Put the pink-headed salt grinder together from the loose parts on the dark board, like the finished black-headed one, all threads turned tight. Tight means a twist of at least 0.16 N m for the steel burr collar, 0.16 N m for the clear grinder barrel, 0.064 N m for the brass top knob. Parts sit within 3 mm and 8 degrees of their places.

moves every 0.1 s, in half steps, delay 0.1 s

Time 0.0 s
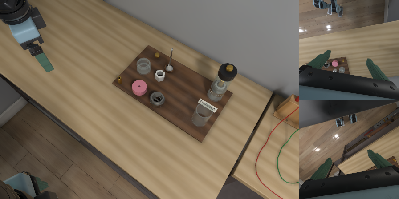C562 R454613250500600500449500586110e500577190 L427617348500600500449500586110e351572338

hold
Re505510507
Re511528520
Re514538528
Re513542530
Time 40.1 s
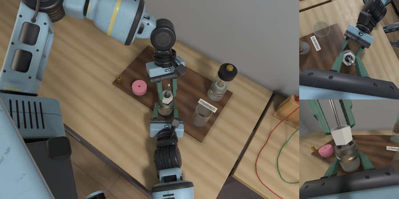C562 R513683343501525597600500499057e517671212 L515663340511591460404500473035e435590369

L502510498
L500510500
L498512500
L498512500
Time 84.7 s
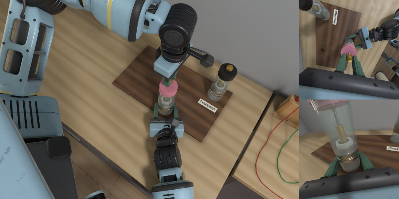C562 R513683343501526597600500499057e517671212 L514640340500600500441500419020e440577360

L500510500
L500512500
L500512500
L500512500
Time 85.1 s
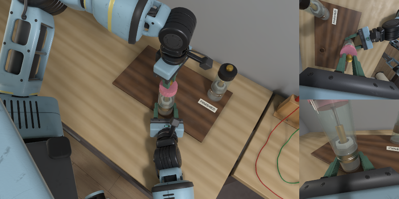C562 R513683343501526597600500499057e517671212 L514643340500600500441500419020e440577360

L500512500
L500510500
hold
L500500500
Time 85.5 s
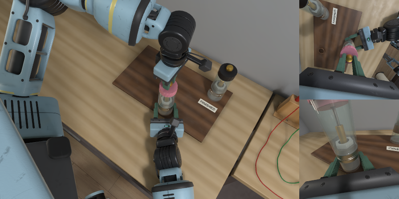C562 R513683343501526597600500499057e517671212 L514645340500600500441500419020e441578360

hold
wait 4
L500502500500548500500
L500504500500598500500
L500506502500616500500
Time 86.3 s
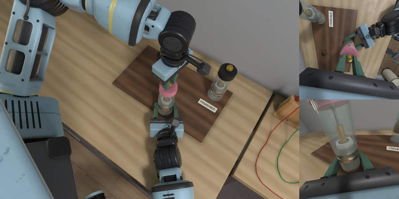C562 R513683343501526597600500499057e517671212 L514645340500600500417500445020e441580362

L500506500500618500500
L500506500500618500500e501528516
L500506500500620500500
L500506502500618502500
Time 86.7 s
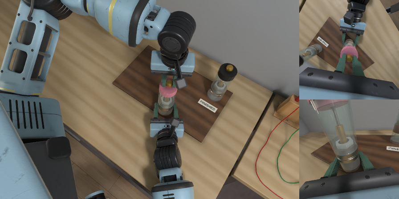C562 R513683343501526597600500499057e517671212 L514645340500600500404500529020e441585365

L500506500500620502500
L500504500500618500500
L498504500500620500500e502524510
L498506500500620502500
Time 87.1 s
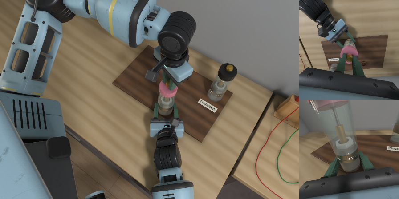C562 R513683343501526597600500499057e517671212 L515645340501600500452500588020e442587366

L500506500500620502500
L500504500500620500500
L500504500500620500500e503520509
L500504500500620500500
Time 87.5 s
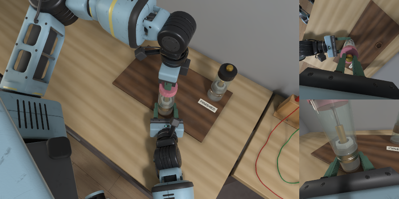C562 R513683343501526597600500499057e517671212 L514645340501600500548500587020e442592368

L500504500500620502500
L498504500500618500500
L498504500500620500500e503520507
L500504500500620500500
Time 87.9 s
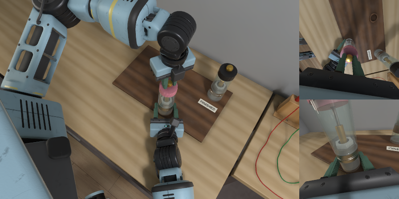C562 R513683343501526597600500499057e517671212 L514645340501600500599499517020e443595369

L500504500500620500500
L500504500500620500500
L500504500500620500500e503516505
L500504502500618500500
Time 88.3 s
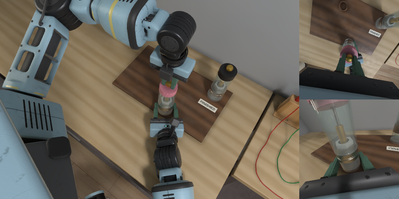C562 R513683343501526597600500499057e517671212 L514645340500600500582499442020e443596369

L500504502500618500500
L500504500502618500500
L500504500502612500500e501514504
L500504502500570500500
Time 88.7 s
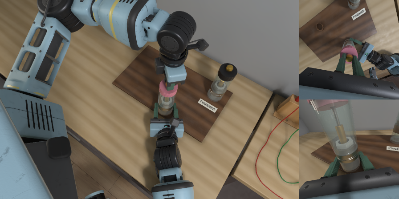C562 R513683343501526597600500499057e517671212 L514645340500600500508500400020e443599370

L500504502
hold
L500504500502500500500
L500504500502500500510
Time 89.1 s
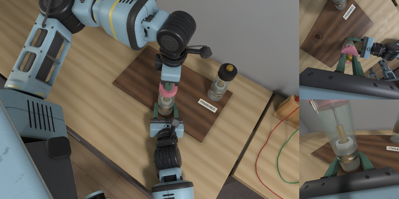C562 R513683343501526597600500499057e517671212 L514645340501600500487500401020e444600370

L500502500500500502509
L500500500500490502500
L500498500500450500500
L500498500500406500500
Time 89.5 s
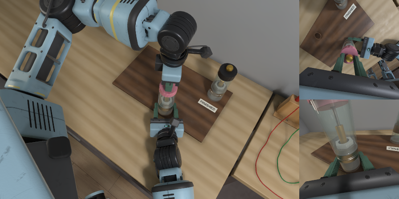C562 R513683343501526597600500499057e517671212 L514645340500600500503500400029e444599370

L500500500500386500500e498492498
L500500500502380500500
L500500500502380500500
L500498500500382500500e498492498
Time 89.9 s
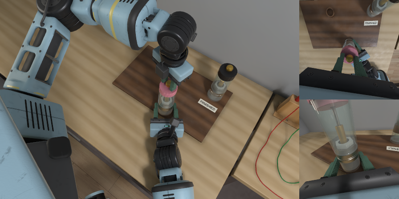C562 R513683343501526597600500499057e517671212 L514645340500600500571500429029e443598370

L500500500500382500500
L500500500500380500500
L500500500500382500500e499488496
L500500500500380500500
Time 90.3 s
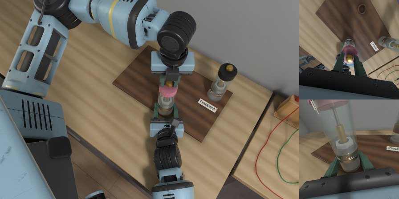C562 R513683343501526597600500499057e517671212 L514645340500600500599500511029e443595369

L502500500500382500500
L500500500500382500500e499488496
L500500500500382500500
L500500500500380500500
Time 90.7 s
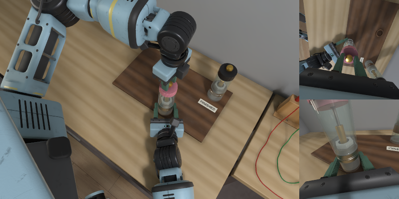C562 R513683343501526597600500499057e517671212 L514645340500600500545500589029e442592368

L500500500500382500500e499488496
L500500500500382500500
L500500500500382500500
L500500500500380500500e497486493
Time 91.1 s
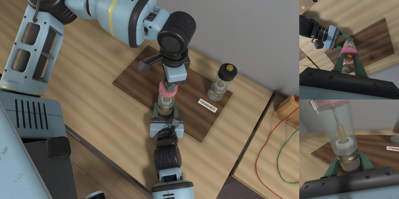C562 R513683343501526597600500499057e517671212 L514645340500600500470500595029e442589367

L500500500500380500500
L500500500500382500500
L500498500500380500500
L500500500500380500500e497484491
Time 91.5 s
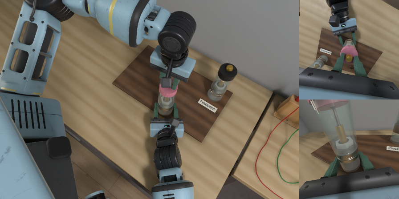C562 R513683343501526597600500499057e517671212 L514645340500600500403500525029e441584364

L500502500500380500500
L500502500500382500500
L500500500500382500500
L500500500500390500471e498480488
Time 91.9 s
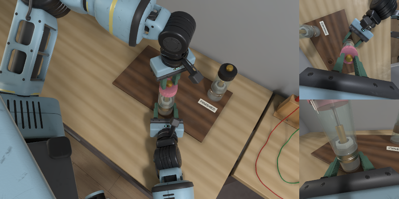C562 R513683343501526597600500499057e517671212 L514645340500600500420500440029e441579361

L500498500500432500500
L500500500500476500500
hold
hold
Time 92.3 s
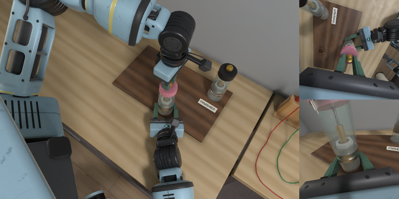C562 R513683343501526597600500499057e517671212 L514645340500600500442500419021e441578360

hold
L500502500500550500500
L500504500500598500500
L500504500500618500500
L500504500500620500500
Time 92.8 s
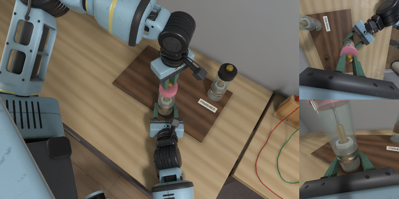C562 R513683343501526597600500499057e517671212 L514645340500600500407500464021e441581362

L500504500500618500500e501528516
L500504500500618500500
L498504500500620500500
L498504500500620502500
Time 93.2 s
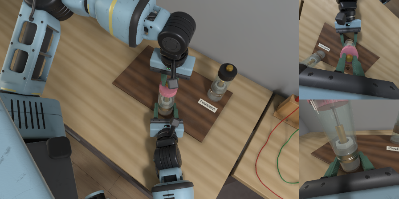C562 R513683343501526597600500499057e517671212 L514645340501600500413500550021e441586365

L500504500500618502500e504522511
L500504500500618500500
L500504502500620500500
L500504500500618500500
